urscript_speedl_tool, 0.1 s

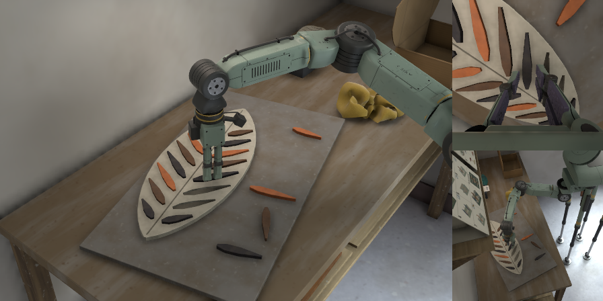R -32 859 1050, 0 100 0, 27 0 -96, 31. Base. Camera 917, 0 61 79, 100 -1 0

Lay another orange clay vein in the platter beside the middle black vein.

speedl(in_tool([0.092, 0.061, -0.037, 0.00, 0.00, 0.49]), a=5)
rq_move(188)
set_base([0.000, 0.000, 0.00])
